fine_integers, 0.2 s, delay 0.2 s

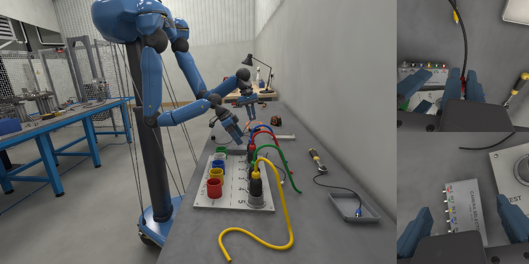R 442 -191 75, 53 -4 -85, -7 -100 0, 94. L 508 -89 150, 20 -15 -97, 97 -9 21, 11. Base. Camera 438 -1172 444, -19 93 -31, 98 17 -9
44163,-19104,7452,29996,-1074,8584,9400,50837,-8896,15041,21508,19367,693,1058,0,0,0

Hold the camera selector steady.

44168,-19117,7479,29992,-1078,8589,9400,49888,-11096,6829,22216,20533,-642,0,-11,15,0
